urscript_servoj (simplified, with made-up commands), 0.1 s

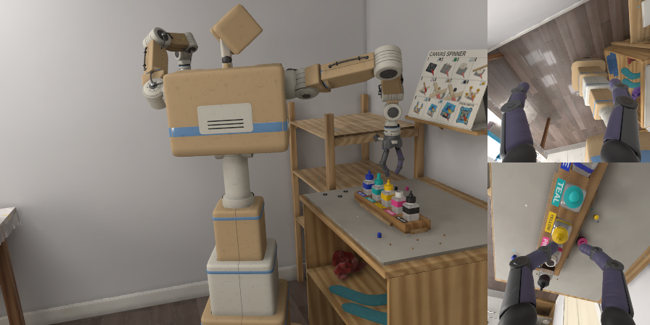R joints 58 118 -94 114 -54 1 138, 86 -595 177, 0 0 -100, 61 -79 0, 33, tips 0 -25 146, 0 25 147. L joints 138 13 -142 71 -72 55 -135, 454 280 450, 0 0 -100, 0 -100 0, 126, tips 0 75 146, 0 -74 147. Torso joints 628. Base. Camera -1634 -292 679, 96 15 -24, 14 -99 -8
right: servoj([1.0133, 2.0572, -1.6392, 1.9873, -0.9453, 0.0114, 2.4062])
right: rq_move(188)
right: set_thumb([0.000, -0.025, 0.146])
right: set_index([0.000, 0.025, 0.147])
left: servoj([2.4043, 0.2244, -2.4774, 1.2452, -1.2570, 0.9605, -2.3507])
left: rq_move(0)
left: set_thumb([0.000, 0.075, 0.146])
left: set_index([0.000, -0.074, 0.147])
set_torso([0.628])
set_base([0.000, 0.000, 0.0000])

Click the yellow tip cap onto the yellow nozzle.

right: servoj([0.9727, 1.9651, -1.6084, 1.8642, -0.9329, 0.0469, 2.0250])
right: rq_move(194)
right: set_thumb([0.000, -0.024, 0.146])
right: set_index([0.000, 0.023, 0.147])
left: servoj([2.4049, 0.2212, -2.4794, 1.2417, -1.2580, 0.9642, -2.3526])
